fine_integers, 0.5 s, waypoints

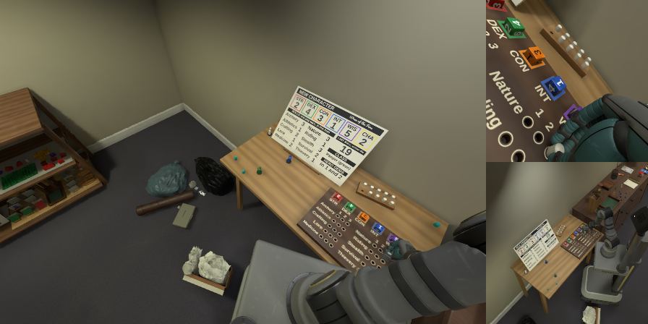R 290 -259 793, -4 0 -100, 94 -34 -4, 6, tips 12 28 105, 20 47 106, 5 47 106. Base. Camera 10 181 1483, 58 19 -80, 31 -95 0
28961,-25901,79271,-25554,-17855,545,634,1232,2838,10450,2024,4718,10575,519,4744,10556,0,0,0

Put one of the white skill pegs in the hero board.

28916,-25894,78753,-25553,-17853,546,1416,1224,2402,10493,2042,5138,10614,598,5134,10583,0,2,3
